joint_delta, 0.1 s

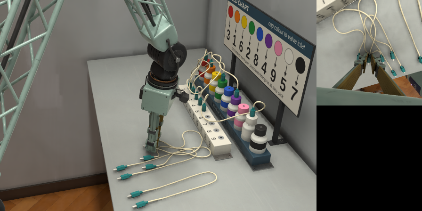R joints 58 29 124 13 31 -129, 370 -478 875, 7 12 -99, -86 51 1, 14. Torso joints 37. Base. Camera -559 -277 1630, 82 -19 -54, -24 -97 -1

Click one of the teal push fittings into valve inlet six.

R498490501492504510486
